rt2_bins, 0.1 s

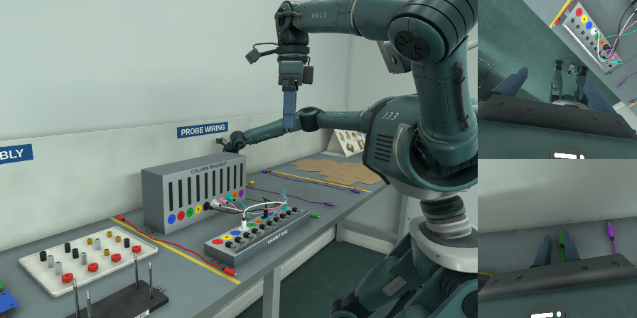R 701 -398 59, 53 -21 -82, -38 -93 0, 24. L 362 206 377, 0 0 -100, 0 -100 0, 110. Base. Camera 328 935 450, 19 -96 -22, -98 -20 1

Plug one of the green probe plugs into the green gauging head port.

0 126 127 118 128 128 128 200 128 128 128 128 128 128 0 128 128 128
